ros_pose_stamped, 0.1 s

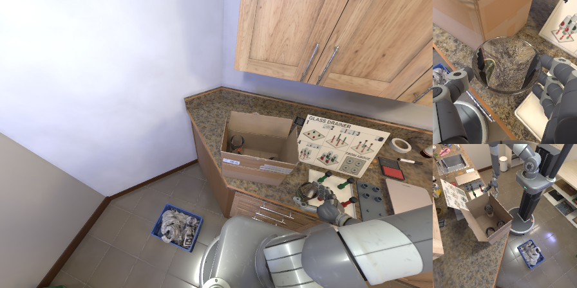R 422 -183 1017, 65 54 -54, 64 -77 0, 107, tips 0 -66 176, 30 64 178, 0 64 178, -30 65 178. Base. Camera 10 177 1848, 57 17 -80, 29 -96 0
pose: {position: {x: 0.4225, y: -0.1829, z: 1.0174}, orientation: {x: -0.824, y: -0.300, z: -0.452, w: 0.164}}
gripper: {position: 0.1068}
thumb: {thumb_x: 0.0000, thumb_y: -0.0657, thumb_z: 0.1761}
index: {index_x: 0.0303, index_y: 0.0643, index_z: 0.1782}
middle: {middle_x: 0.0000, middle_y: 0.0644, middle_z: 0.1783}
ring: {ring_x: -0.0303, ring_y: 0.0650, ring_z: 0.1785}
base: {forward: 0.0000, left: 0.0000, turn_left: 0.000}

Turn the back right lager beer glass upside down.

pose: {position: {x: 0.4230, y: -0.1838, z: 1.0025}, orientation: {x: -0.766, y: -0.276, z: -0.547, w: 0.193}}
gripper: {position: 0.0934}
thumb: {thumb_x: 0.0000, thumb_y: -0.0605, thumb_z: 0.1761}
index: {index_x: 0.0303, index_y: 0.0563, index_z: 0.1782}
middle: {middle_x: 0.0000, middle_y: 0.0569, middle_z: 0.1784}
ring: {ring_x: -0.0303, ring_y: 0.0568, ring_z: 0.1785}
base: {forward: 0.0000, left: 0.0001, turn_left: 0.000}
